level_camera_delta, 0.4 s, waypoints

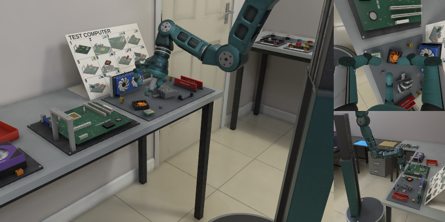R -73 474 1186, -39 90 19, -7 -24 97, 40, tips 0 -28 136, 24 14 136, -24 14 136. Base. Camera 579, 1 43 90, 100 -2 0

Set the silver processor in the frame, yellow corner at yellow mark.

R473523509490501480501t500500500i501500500m499500500 B500500500
